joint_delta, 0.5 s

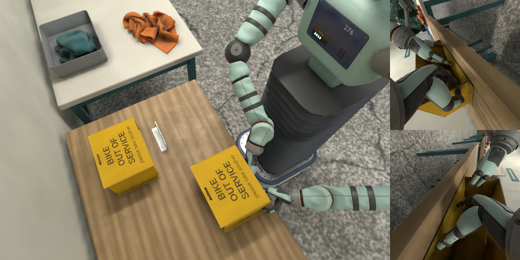R joints 66 2 -95 69 16 -54 49, 463 152 10, 66 -16 -74, 24 97 1, 62, tips 12 -11 103, 13 90 103, 5 37 63. L joints 8 58 -39 100 -19 -3 -2, 463 294 29, 86 15 -49, -16 99 2, 0, tips 16 -28 91, 17 -40 90, 5 -39 54. Torso joints 310. Base. Camera 695 335 924, -17 -42 -89, -89 46 -5

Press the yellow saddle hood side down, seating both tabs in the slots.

R497497498486495513502484t511510503i503486504m500500500 L497491504488493512495500t503489494i500505496m500501499 B500500500
